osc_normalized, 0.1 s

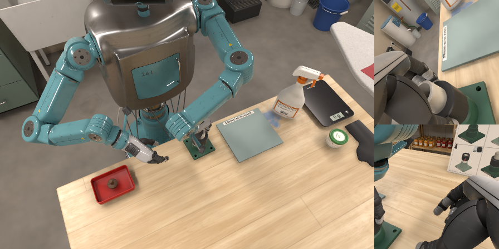R 443 -128 136, -7 66 -75, 99 11 1, 32, tips 15 14 124, 15 79 126, 7 44 74. L 429 38 80, -1 -1 -100, 44 -90 0, 51, tips 15 -12 124, 21 -78 125, 4 -78 125. Base. Camera 834 -241 963, -46 25 -85, 47 88 1

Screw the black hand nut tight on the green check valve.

[0.000, 0.000, 0.000, 0.000, 0.000, 0.000, 0.33, 0.000, 0.000, 0.000, 0.000, 0.000, 0.000, 0.000, 0.000, 0.000, -0.003, -0.001, 0.000, 0.004, 0.000, 0.057, -0.05, -0.001, 0.040, 0.003, 0.000, -0.025, 0.003, 0.000, -0.012, 0.003, 0.000, 0.000, 0.000]
